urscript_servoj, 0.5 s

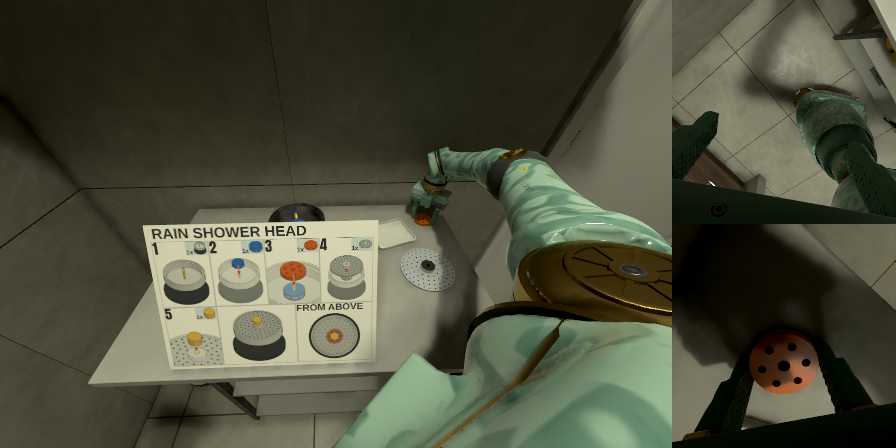R joints 80 69 -105 40 -90 77 -157, 404 -690 15, 0 1 -100, -98 -20 0, 55. L joints 15 138 -3 118 162 -89 44, 344 386 351, 0 0 -100, 0 -100 0, 110. Torso joints 324. Base. Head -41 42. Camera 135 -55 547, 56 -49 -67, -66 -75 0
servoj([1.3950, 1.2056, -1.8385, 0.6932, -1.5658, 1.3478, -2.7383]) # right
rq_move(127) # right
servoj([0.2573, 2.4035, -0.0442, 2.0655, 2.8285, -1.5505, 0.7594]) # left
rq_move(0) # left
set_torso([0.324])
set_base([0.000, 0.000, 0.0000])
set_head([-0.7163, 0.7328])

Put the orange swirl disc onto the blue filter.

servoj([1.6180, 1.3214, -1.8602, 1.0044, -1.8040, 1.4825, -2.5506]) # right
rq_move(158) # right
servoj([0.2562, 2.4031, -0.0441, 2.0646, 2.8282, -1.5504, 0.7589]) # left
